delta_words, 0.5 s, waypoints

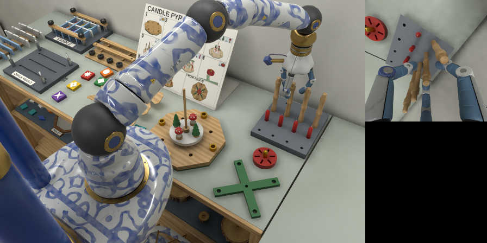R 302 733 815, 0 100 -1, 59 1 80, 44, tips 0 -29 147, 27 15 147, -27 15 147. Base. Camera 879, -6 72 69, 100 8 0

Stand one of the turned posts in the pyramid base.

R down 56 near 1 tipaway 0 close 31t500516500i485492500m514492500
